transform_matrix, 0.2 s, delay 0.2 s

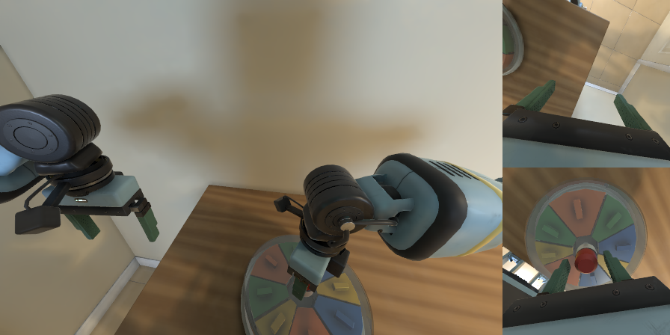R 368 -70 115, 1 0 -100, 86 -51 1, 62. L 349 291 200, 1 1 -100, -12 99 1, 110. Base. Camera 182 14 476, 84 13 -53, 15 -99 0
right matrix: 0.509 0.861 0.011 0.368 0.861 -0.509 -0.003 -0.070 0.003 0.011 -1.000 0.115; gripper: 0.062
left matrix: -0.993 -0.117 0.008 0.349 -0.117 0.993 0.008 0.291 -0.009 0.007 -1.000 0.200; gripper: 0.110
base: 0.000 0.000 0.000

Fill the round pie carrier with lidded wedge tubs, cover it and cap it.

right matrix: 0.508 0.861 0.010 0.368 0.861 -0.508 -0.003 -0.070 0.002 0.010 -1.000 0.131; gripper: 0.102
left matrix: -0.993 -0.117 0.007 0.349 -0.117 0.993 0.008 0.291 -0.008 0.007 -1.000 0.200
